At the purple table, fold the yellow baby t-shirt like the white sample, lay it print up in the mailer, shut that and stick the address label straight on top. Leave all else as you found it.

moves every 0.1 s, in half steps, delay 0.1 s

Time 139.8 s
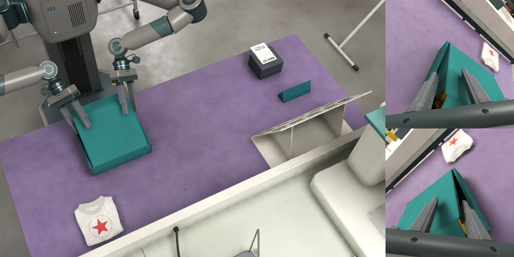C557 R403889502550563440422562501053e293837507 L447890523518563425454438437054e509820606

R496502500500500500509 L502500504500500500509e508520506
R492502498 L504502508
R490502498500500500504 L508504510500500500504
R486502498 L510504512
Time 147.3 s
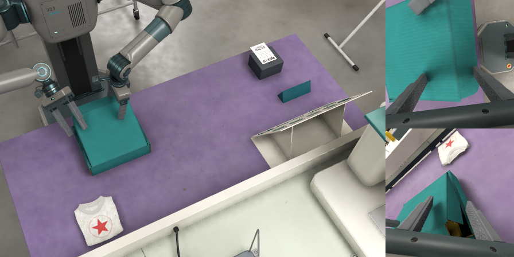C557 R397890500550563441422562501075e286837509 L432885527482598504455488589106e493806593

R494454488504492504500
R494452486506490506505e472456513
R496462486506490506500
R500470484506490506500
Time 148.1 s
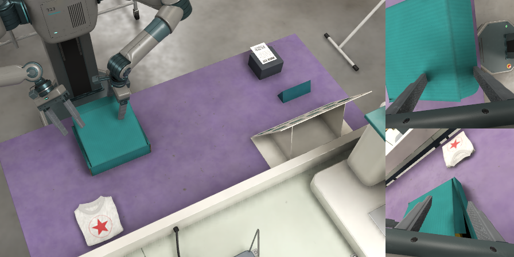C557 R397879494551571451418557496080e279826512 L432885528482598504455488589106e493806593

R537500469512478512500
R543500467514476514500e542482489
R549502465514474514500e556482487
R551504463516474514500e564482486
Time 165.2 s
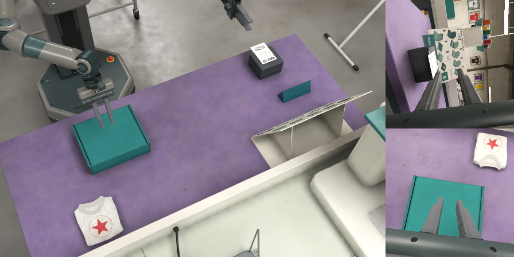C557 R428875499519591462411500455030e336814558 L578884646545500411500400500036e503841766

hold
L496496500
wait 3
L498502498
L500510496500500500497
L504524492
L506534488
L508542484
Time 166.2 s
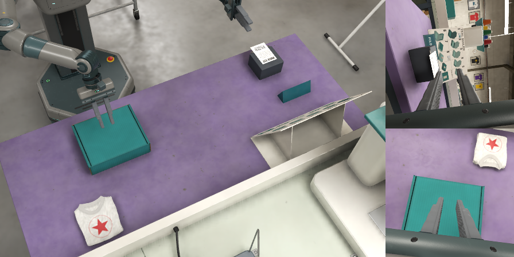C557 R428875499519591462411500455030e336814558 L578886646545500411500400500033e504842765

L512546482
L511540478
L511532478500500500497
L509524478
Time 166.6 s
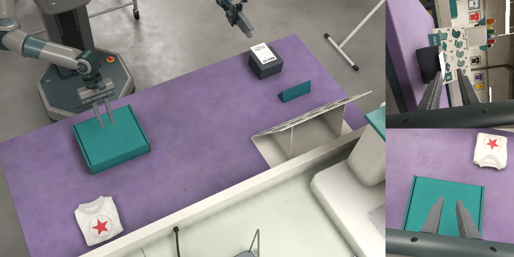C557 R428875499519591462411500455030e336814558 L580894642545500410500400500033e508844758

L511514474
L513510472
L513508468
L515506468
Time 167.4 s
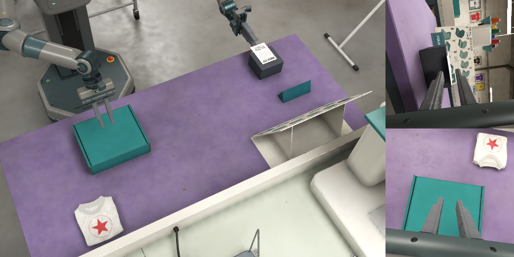C557 R428876499519591462411500455030e336814558 L585899633545500411500400500027e512847746

hold
hold
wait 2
L500498498500500500497
L502498494500500500495
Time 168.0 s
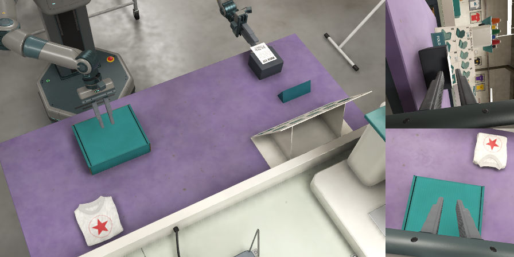C557 R428875499519591462411500455030e336814558 L586899631545500411500400500027e513848745

L504498486
L506496482500500500497
L507496478
L508496480500500500497
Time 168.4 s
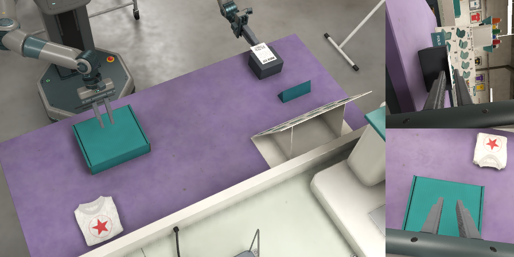C557 R428875499519591462411500455030e336814558 L587900629545500411500400500019e513848743

L506496482
L504496486
hold
hold
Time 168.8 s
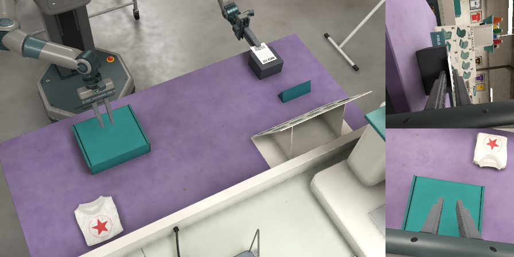C557 R428876499519591462411500455030e336814558 L588900626545500411501400500016e514849740

hold
L498496500500500498484
hold
L496496500
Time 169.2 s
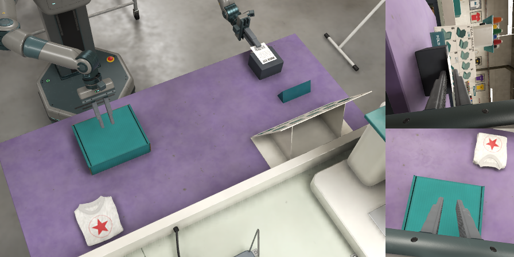C557 R428875499519591462411500455030e336814558 L589899626545500411500400500001e514849740

hold
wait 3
L496498502502500502500
L496494502504500502500
L496490502508500504500
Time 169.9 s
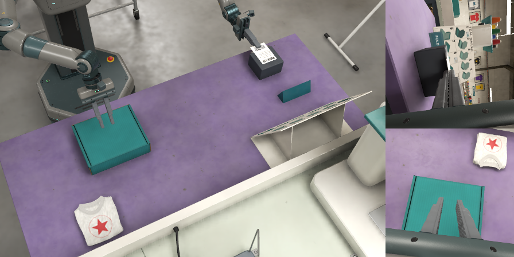C557 R428875499519591462411500455030e336814558 L589899626545499411500400501000e514849740

L496486504510500506500
L496484504510500506500
L494484504510500506500
L494484504512500506500
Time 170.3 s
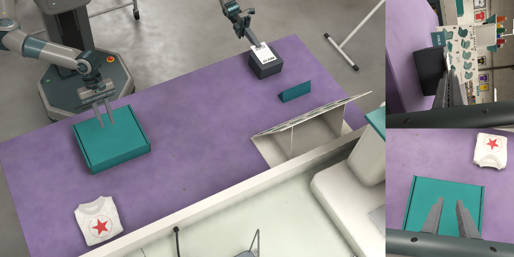C557 R428876499519591462411500455030e336814558 L589898626545505411502400496000e514848742

L496484504512500506500
L496484500510500506500
L498486502510500506500
L498486502508500504500
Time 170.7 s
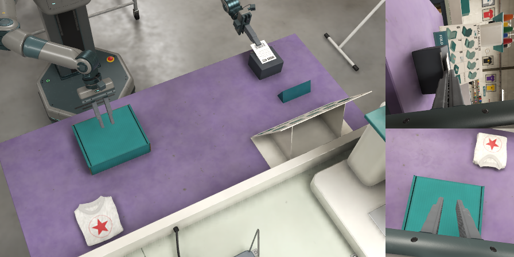C557 R428875499519591462411500455030e336814558 L588896626545513412506401489000e513846746

L496488502506500502500
L494484500504500502500
L492478500504500502500
L490468500
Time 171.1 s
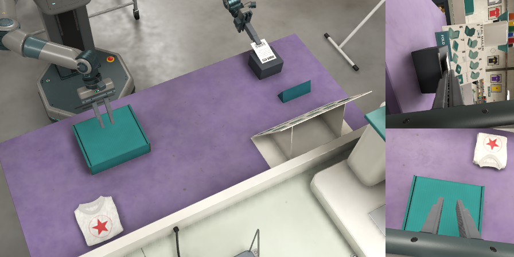C557 R428875499519591462411500455030e336814558 L588894626545517412508402485000e512845747

L488464502504500502500
L488464502504500502500
L490468502
L492478500
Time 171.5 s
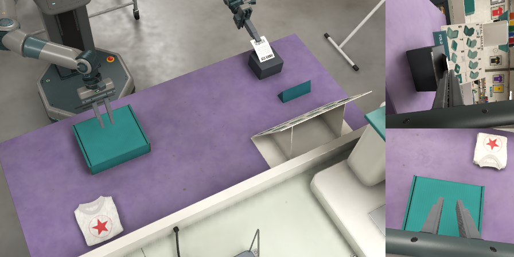C557 R428875499519591462411500455030e336814558 L587889627544520413509402482000e511844750

hold
hold
hold
L496494500498500498500
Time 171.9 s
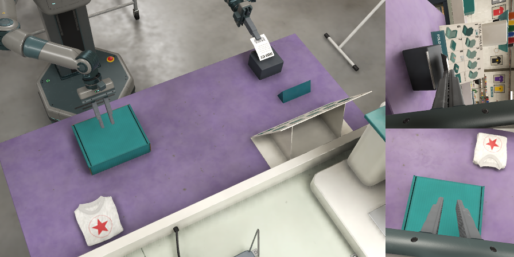C557 R428875499519591462411500455030e336814558 L586887626544521413510402482000e511843751

L494490498496500498500
L490484496492500496500
L488478494490500494500
L486472494486500492500
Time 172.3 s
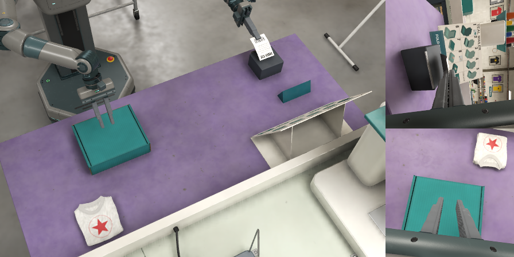C557 R428875499519591462411500455030e336814558 L586886626544518412509402484000e511843751

L484470492484500490500
L482468490484500490500
L480470490484500492500
L480474490488500494500
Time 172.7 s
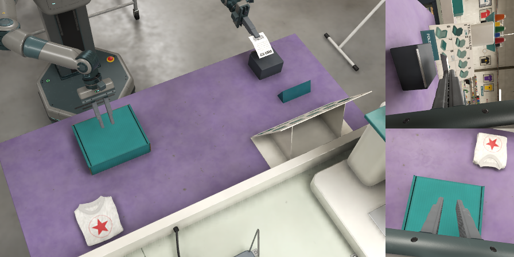C557 R428875499519591462411500455030e336814558 L584882625545509411504400492000e511843752

L478480489492500496500
L472484483
L465486477498500498500
L457490469
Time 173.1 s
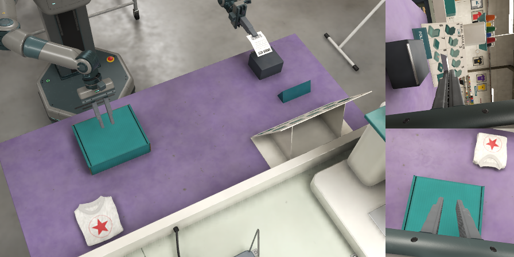C557 R428875499519591462411500455030e336814558 L581878623545503411501400498000e511844751

L449492461
L439492451
L431492444
L424492436502502500500
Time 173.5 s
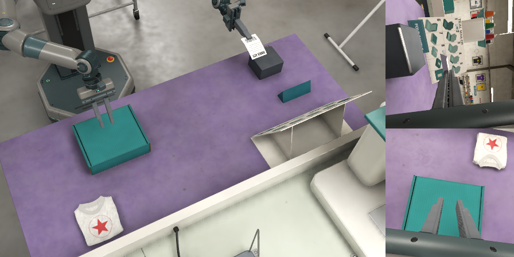C557 R428875499519591462411500455030e336814558 L573877617545502411501400498000e511844750

L420492432e517498456
L416492428e519496450
L412492426502500502500e521494439
L410494426
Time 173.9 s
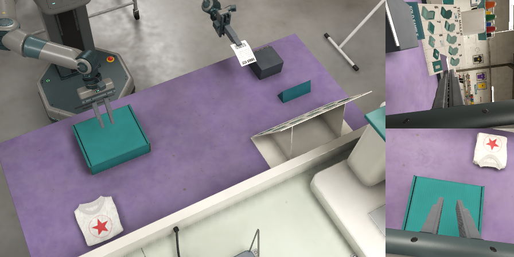C557 R428875499519591462411500455030e336813558 L560876605545503411501400497000e513844744

L410494428
L412496432502500500500
L412496434502500500500
L416496436504500502500
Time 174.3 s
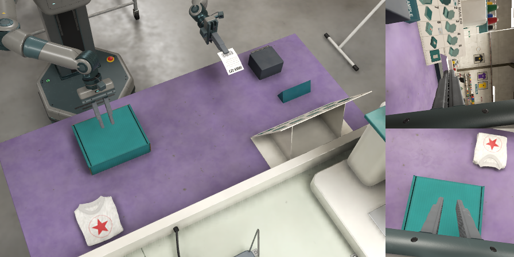C557 R428875499519591462411500455030e336814558 L546876593545504411502400496000e516843733

L414496438e512492420
L414498438
L412496438502500502500
L410498436504500502500
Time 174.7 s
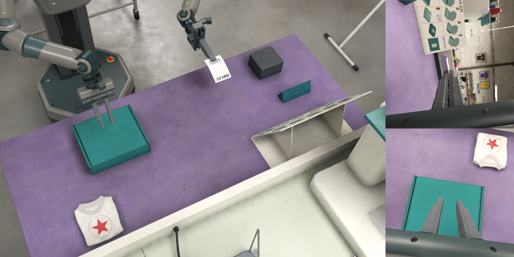C557 R428875499519591462411500455030e336814558 L532876582545506411503400495000e518843720

L408498436504500502500
L408498436506500502500e497492398
R498498500 L406498436e493490394
R498498498 L406496434506502502500e487488390
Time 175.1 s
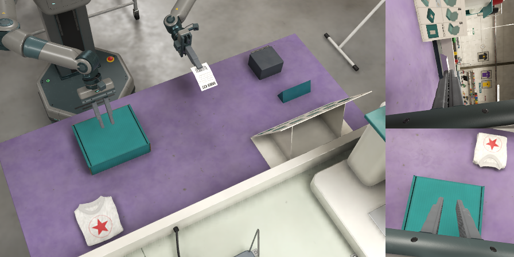C557 R428876499519591462411500455030e336814558 L517876571545509411504400492000e518843705

R498498496 L404496434e483492390
R498498494 L404496434504500502500
R498496494 L404498436504500502500
R498496492 L406498438506500502500
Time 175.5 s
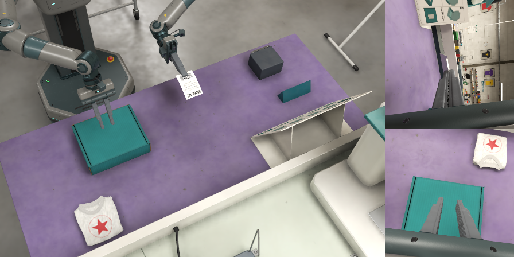C557 R428876498519591462411500455030e337814558 L501876560544512411505401489000e516841687

R498496492 L407498440e463496393
R498498490 L407498440504500502500e459496395
R496498488 L409498442504500502500e455494397
R496498488 L411498444e452498401
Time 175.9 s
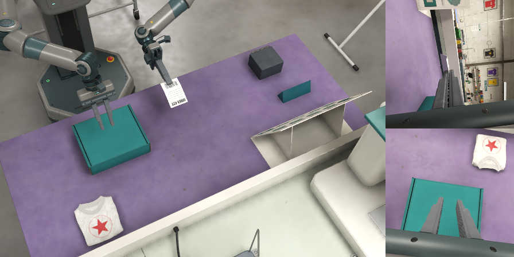C557 R428875497519591462411500455030e338814558 L485876549544515412506401487000e510840669

R498496488 L413498446502500502500
R498496490 L415498448
R498496490 L417498452
R498498492 L419498454e446504423
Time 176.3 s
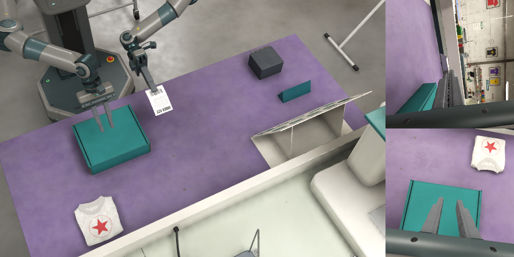C557 R428875494519591462411500455030e339815559 L471876540544517412508401485000e502840653

R498498492 L417498454
R498498494 L415498452
R498496494 L413500452
R498496496 L413500452e428512428
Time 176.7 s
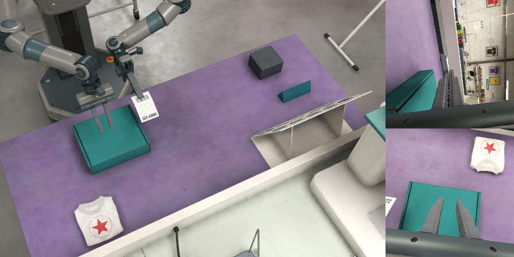C557 R428875492519591462411500455030e340816559 L457877531544517412508401485000e492841640

L411500452e428506432
L413498452
L413502454
L419500454
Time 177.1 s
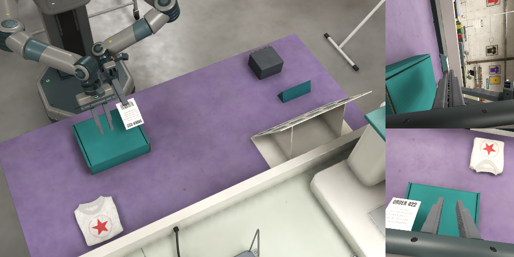C557 R428875492519591462411500455030e340816559 L442877523544517412508401485000e480843628

L423500458
L429500464e431506456
L435500468
L443500471
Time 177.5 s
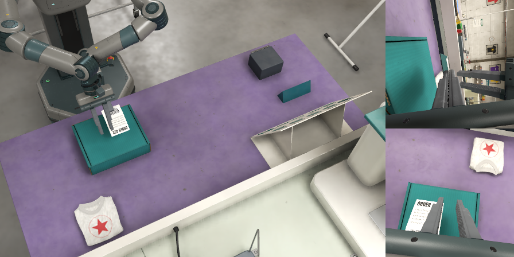C557 R428875492519591462411500455030e340816559 L429877515544517412508401485000e468845620

L453502477
R500498502 L468500485
L478498491
hold
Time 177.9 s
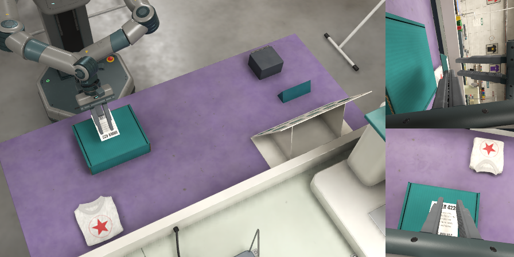C557 R428875491519591462411500455030e340815559 L420878511544517412508401485000e459846615

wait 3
L500498502
hold
R500498504 L502498502
L502498504
hold
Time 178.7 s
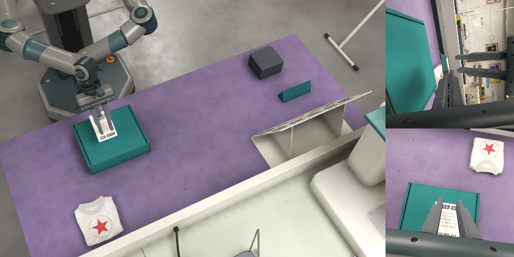C557 R428875491519591462411500455030e340815559 L419878510544517412508401485000e458846614

R500498504
hold
hold
L500502502
L500508502
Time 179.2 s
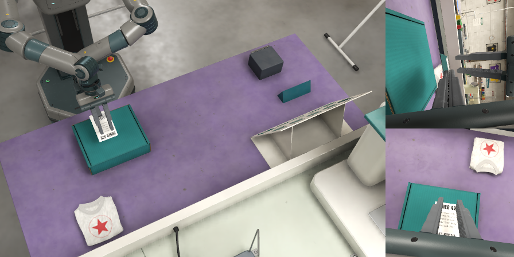C557 R428875492519591462411500455030e340815559 L419878510544517412508401485000e458846615

L500516502
L500524502
R500502504 L500530502
R500506504 L500536502
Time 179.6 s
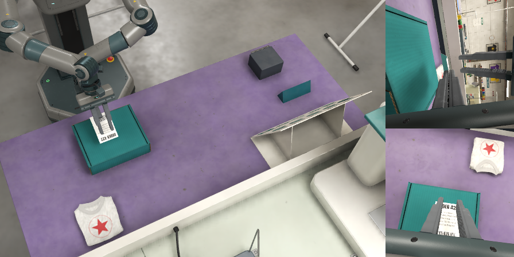C557 R428875492519591462411500455030e340815559 L419881510544517412508401485000e458848615

R500516504 L500536502e496522500
R498524502 L500538502e492522498
R498532502 L500534502
R500536502 L500530502
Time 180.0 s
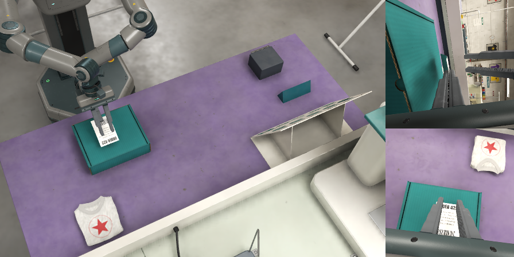C557 R428878492519591462411500455030e340817559 L419888510544517412508401485000e457852615

R500542504 L500524502
R500546504 L500522504
R500548504 L498518504
R500546504 L498518506
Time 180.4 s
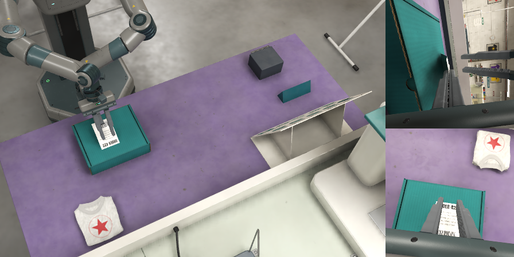C557 R428886492519591462411500455030e340821558 L419893510544517412508401485000e456855615

R498546504 L498514506
R498540502 L498512508
R498534502 L498508506
R500528502 L498506506
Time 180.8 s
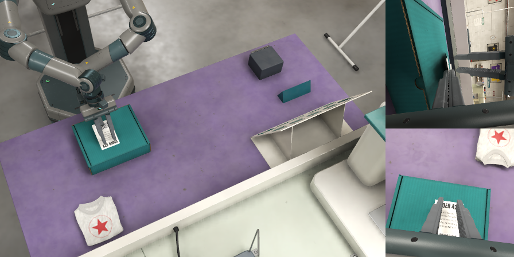C557 R428894492519591462411500455030e340825557 L419895511544517412508401485000e456857615

R500522504
R500516504
R500512504
R498510502
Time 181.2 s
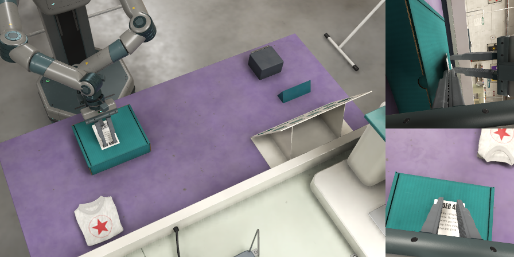C557 R428898492519591462411500455030e340827557 L419896511544517412508401485000e456858615

R500510502
R500508502
R500506504
R498504504
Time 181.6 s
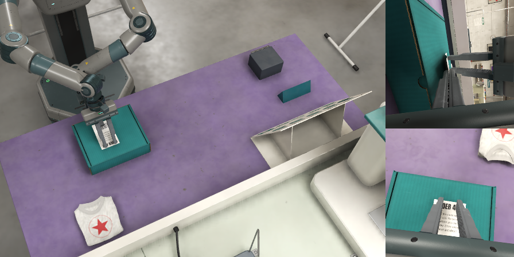C557 R428900492519591462411500455030e340828556 L419896511544517412508401485000e456858615

hold
hold
hold
hold
